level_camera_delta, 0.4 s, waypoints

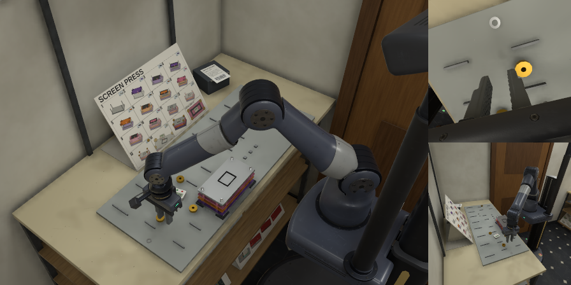R -155 1082 762, 0 100 0, -80 0 60, 24. Base. Camera 1153, 0 71 71, 100 1 0

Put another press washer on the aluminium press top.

R449523455500500501500 B500500500
